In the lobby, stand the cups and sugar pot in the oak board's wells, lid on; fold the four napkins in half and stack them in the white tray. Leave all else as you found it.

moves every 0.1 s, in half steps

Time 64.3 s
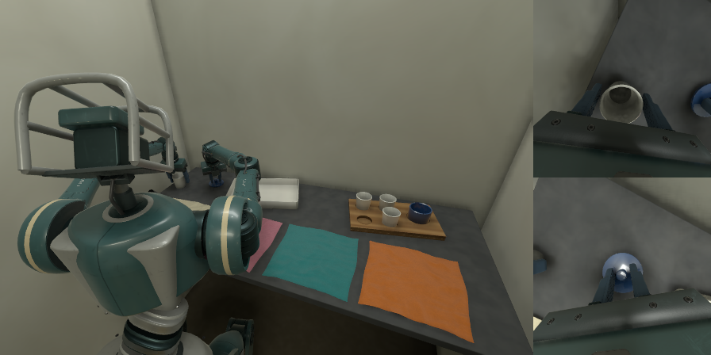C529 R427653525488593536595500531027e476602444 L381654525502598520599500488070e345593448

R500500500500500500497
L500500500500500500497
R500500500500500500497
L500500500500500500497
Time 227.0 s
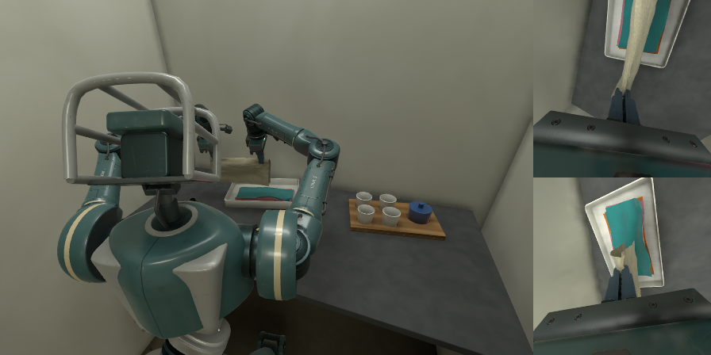C529 R489612486505596528482529406002e534579417 L440613495505596528482528406002e376572435

R566498540509494500500 L565500531510494498500e570496511
R566498540509494500500 L565500531510494498500e571496507
R564498539510494498500 L563498530510496498500
R560502537508496497500 L559502530509496500500
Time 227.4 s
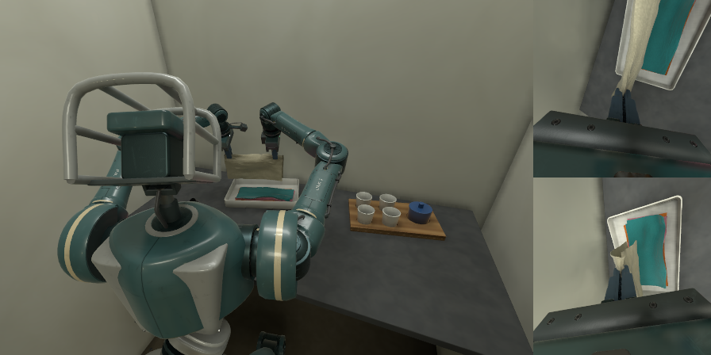C529 R503612494505594535486535407002e539581415 L453613501505594534486535407002e391572437

R555506535507498499500 L553504529507496499500
R540512528507498499500 L540512524507498499500
R525520524505498498500 L524520519507498499500
R514526519505498498500 L512526518505498498500
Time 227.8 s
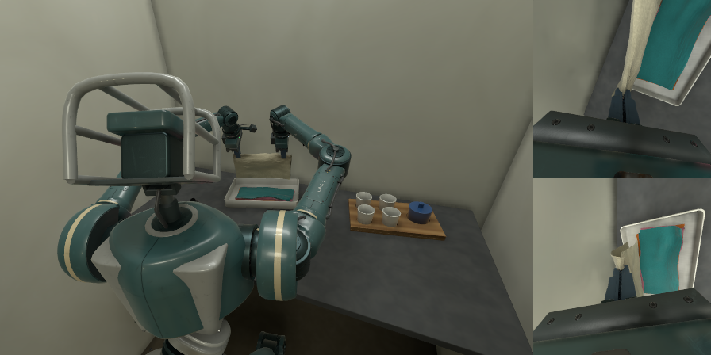C529 R511615500505592538488539409002e541583415 L461616506505592539488539409002e401575437

R508528517504500500500 L510528517505500498500
R506528516504500500500 L508528517
R505526513504500500500 L507526514504500500500
R502518510 L504518511504500500500
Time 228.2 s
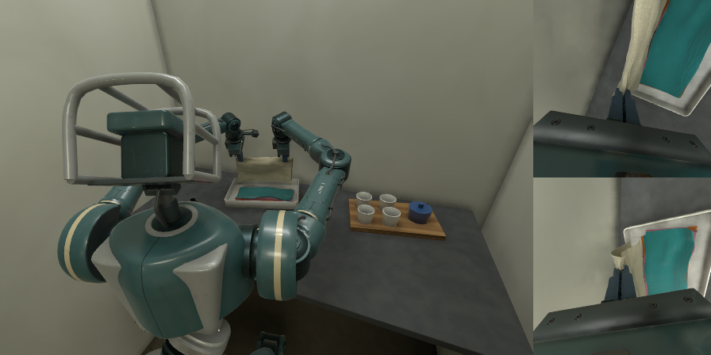C529 R512621503505591541488542410002e542586415 L462622510505591541489542410002e403578438

R502510505 L502510505
R501504503
L499502502
hold
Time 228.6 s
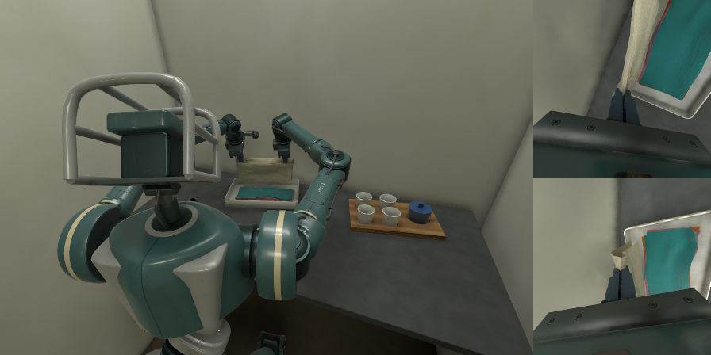C529 R512621504505591541488542410002e542587415 L462622510505591542488542410002e403579439

hold
hold
hold
hold
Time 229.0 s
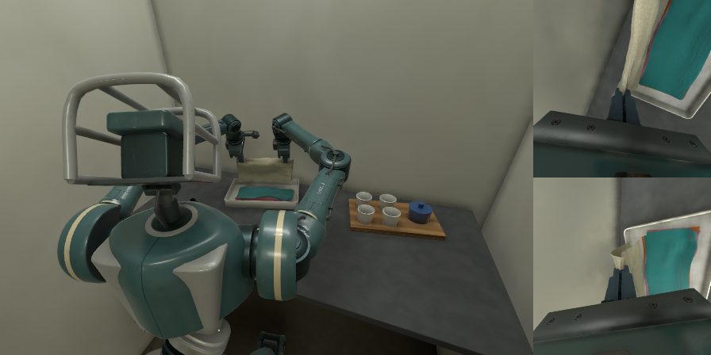C529 R512621504505591541488542410002e542587415 L463622510505591542488542410002e403579439

hold
hold
hold
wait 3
R500498500 L500498500
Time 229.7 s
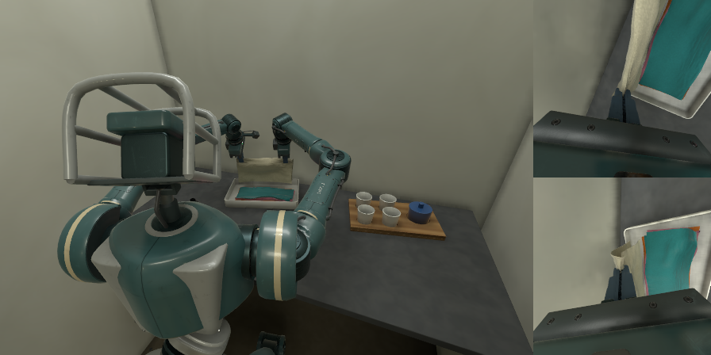C529 R512621504505591541488542410002e542587415 L463622510505591542488542410002e403579439

R500496500 L501496498
R498490499 L499490497
R499486497 L499486497
R500484496 L499484497
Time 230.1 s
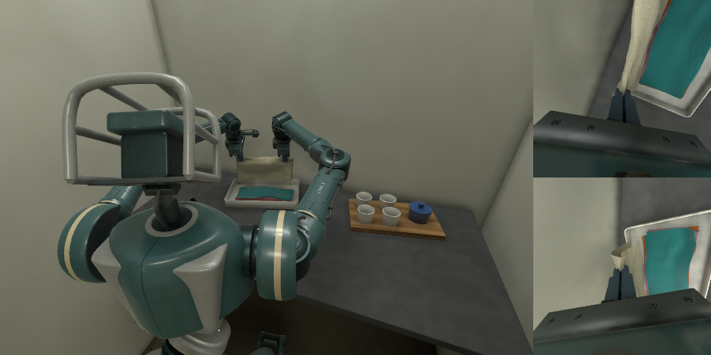C529 R512619503505591541488542410002e542586415 L462621510505591542488542410002e403578438

R500484496 L502484496
R499484497 L502484496
R499486497 L499486497
R501490498 L499490497
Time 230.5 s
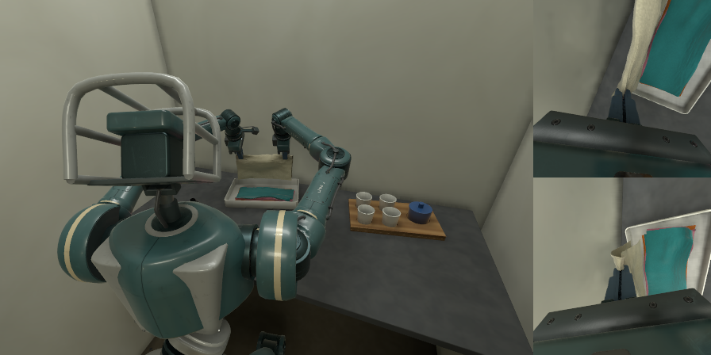C529 R512616503505591541488542410002e542585415 L462617509505591542488542410002e403577438

R501494498 L499494497
L500496500
hold
hold
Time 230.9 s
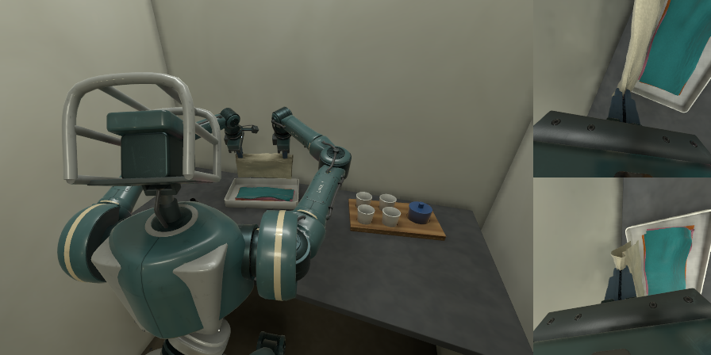C529 R512615502505591541488542410002e542584415 L462616509505591542488542410002e403577438

hold
hold
hold
hold
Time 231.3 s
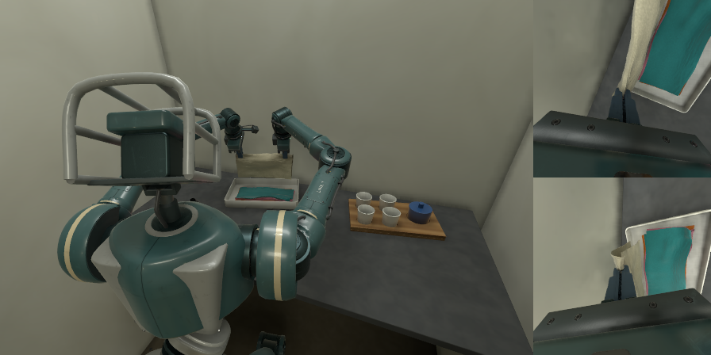C529 R512616502505591541488542410002e542584415 L462616509505591542488542410002e403577438

hold
R499504502 L500506500e501494498
R499510502 L500512500
R501520503 L502518501
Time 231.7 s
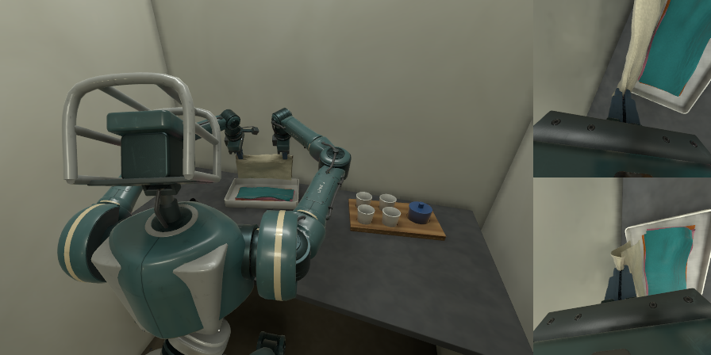C529 R512616503505591541488542410002e542585415 L462618509505591542488542410002e403576437

R502528501 L501526503
R500532500 L499532502
R499532502 L499534502
R500532500 L499532502
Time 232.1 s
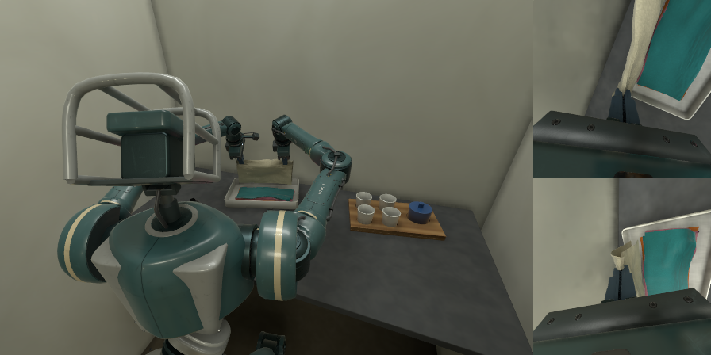C529 R512623503505591541488542410002e543588415 L463624509505591542488542410002e402579439

R501530498 L499530497
R499528493 L499530493
R499528488 L499528488
R497524481 L498524484
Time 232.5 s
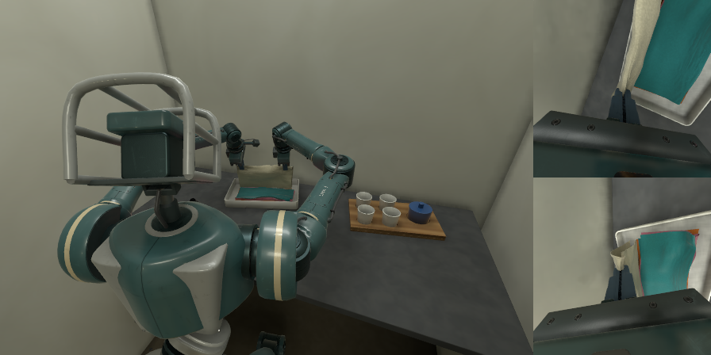C529 R512629502505591541488542410002e545591414 L462630508505591542488542410002e400581440

R499522478 L496522479
R497520477 L495520476
R497520477 L497520477
R496518474502500501500 L498518475e486490498
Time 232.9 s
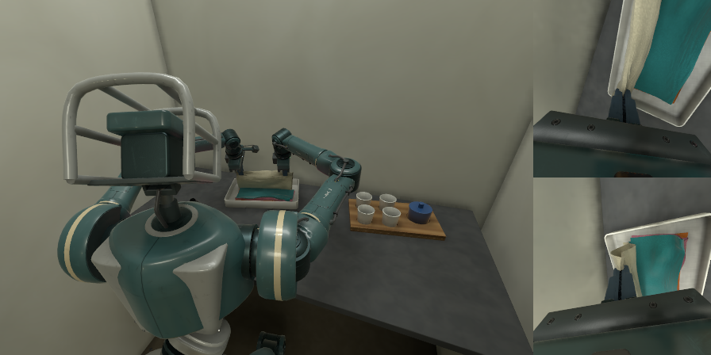C529 R511634496505591542488542410002e549592412 L462635503505591542488542410002e396581440

R496518474 L498520475e486492498
R498518475 L495518476
R497518477501500498500 L495520476500500500500
R497518477503500499500 L498518475503500499500
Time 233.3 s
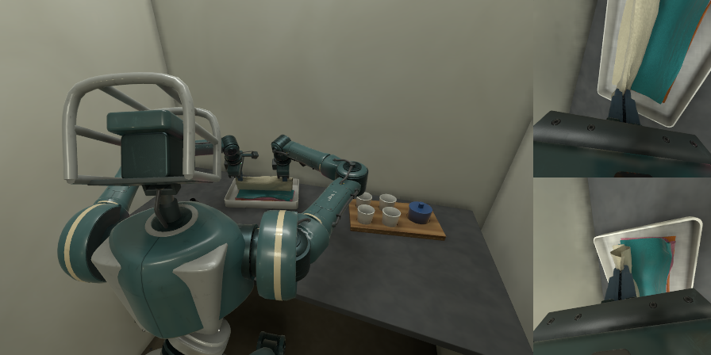C529 R510638491506590543488543411002e553594409 L461639497505590543488543410002e392580440

R498518475 L496516474
R498518475502500501500 L496518474502500501500
R496518474 L498518475502500501500
R498518475503500499500 L498518475503500499500
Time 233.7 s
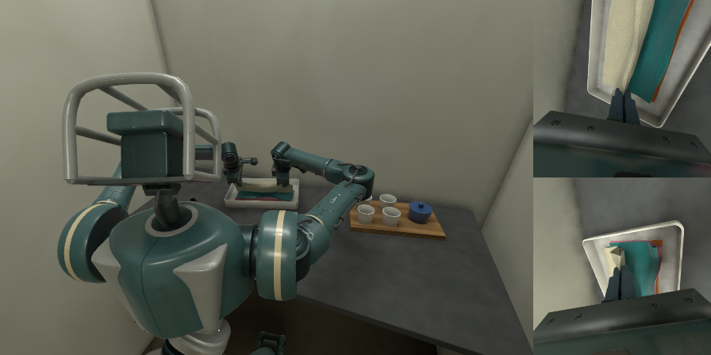C529 R510642486506590544488544411002e557596406 L460643492506589544488545411002e389580440

R497516477 L497518477503500499500
R497516477503500499500 L495518476
R496518474 L496518474502500501500
R496518474502500501500 L497518477
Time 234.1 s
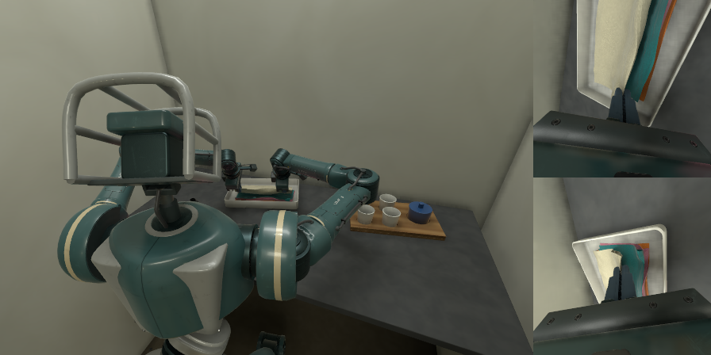C529 R509646480506589546488546412002e559597404 L460647487506589546489546412002e387581440

R499516478 L498516480
R498512484 L498512484e496496498
R500508491 L499508488e499494497
Re501492498
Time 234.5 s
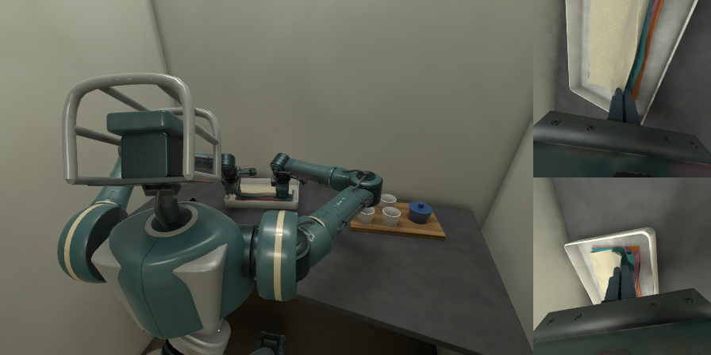C529 R509648478506589546488546412002e561598402 L459649484506589546489546412002e386580440

hold
L500498500503500499500
L500500500
hold
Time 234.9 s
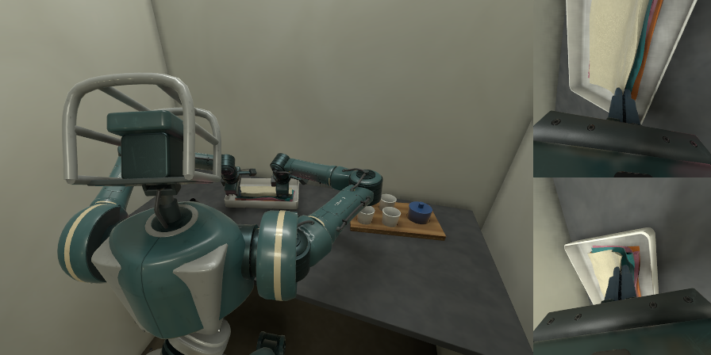C529 R509648478506589546488546412002e561597402 L459649484506588547489547413002e386580440

R498500499503500499510 L500500500500500500510
R498500499503500499508 L500500500500500500508
R500500500500500500500
hold
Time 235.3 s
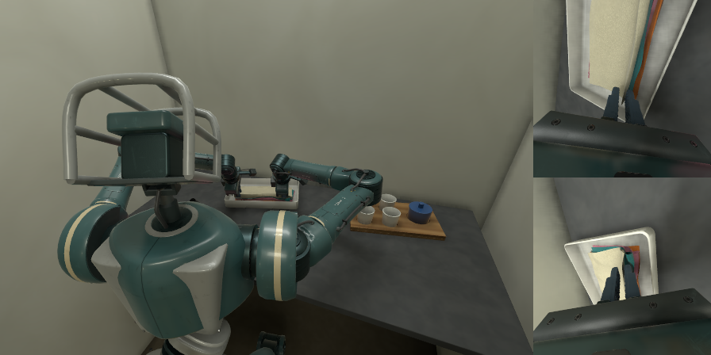C529 R509648478506588546488547412010e561597402 L459649484506588547489547413012e386580440

R500500500500500500508 L500500500500500500506
hold
hold
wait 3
R501496498 L501496498
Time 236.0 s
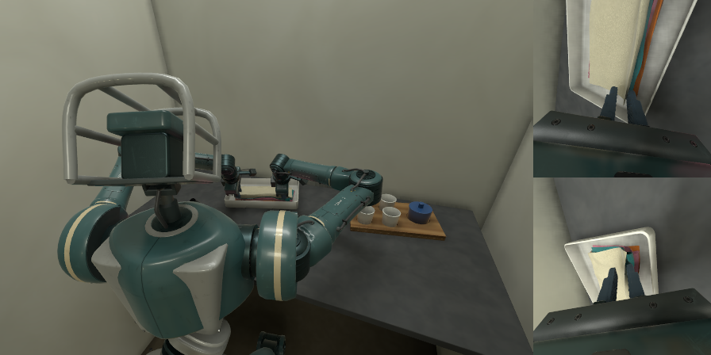C529 R509648477506588547488547413018e561597402 L459649484506588547489547413018e386580440

R500492496 L500492496
R500484491 L498486490
R499478487 L497480488
R497474486 L497474486
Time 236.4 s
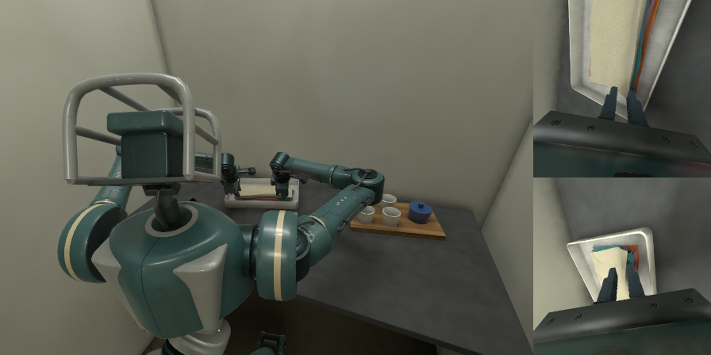C529 R509645476506588547488547413018e562596401 L459646482506588547489547413018e385578439

R498472484 L498472484
R498472484497500501500 L499472482497500501500
R498472480497500501508 L498472480496500500507
R497470472493500501500 L497470472493500501500
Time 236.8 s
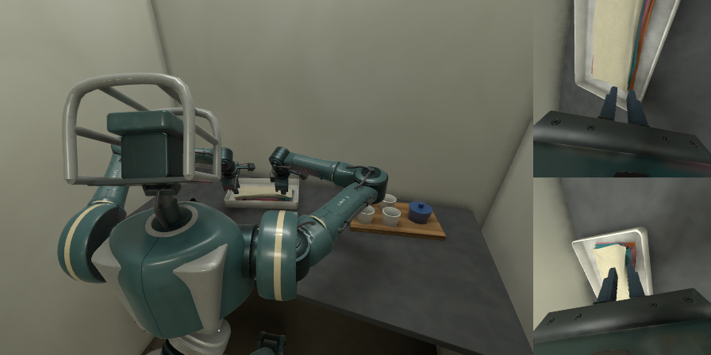C529 R508639472506589546488546412019e563594399 L459640478506589546489546412022e384575438

R496468465487500501517 L496468463486500503514
R492466453480500502500 L492468453481500503500
R489470441475500502512 L488472442477500503513e489480491
R485476430472500503500 L483478429474500504500e484482491
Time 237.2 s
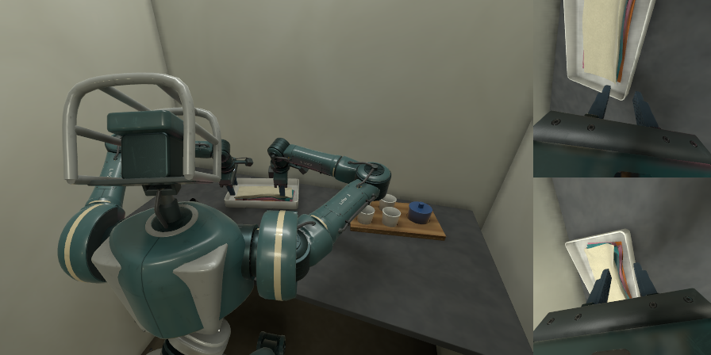C529 R506633462504594534488534407045e563590398 L457634469504594534488534407045e382572436

R480484421472500503512 L481482420472500503512e480488491
R476488415472500503500 L476488415472500505500e477494492
R476488415472500503512 L473488416472500505511e477494492
R477488418472500503500 L474488419472500503500
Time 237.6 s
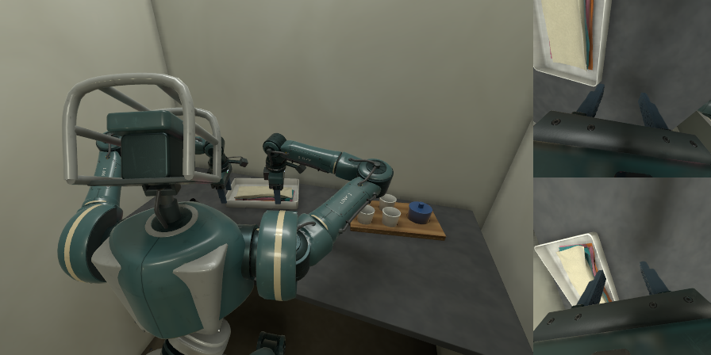C529 R502630444502599514487515402066e563587397 L452631451502599515487515402066e377570434

R478490425475500502504 L478490425475498502504
R483492444481500503500 L484494443481498503500
R489496465488500501500 L489496465488500503500
R496498485 L494498484
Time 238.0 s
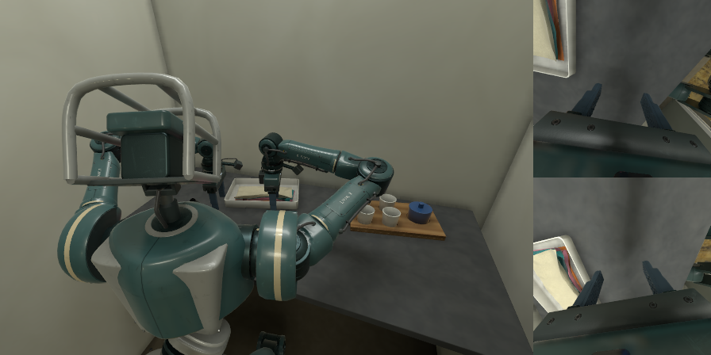C529 R498628433500600502487502401070e563586397 L448629439500600502487502401070e374570434

L498500495
R500500500
hold
hold
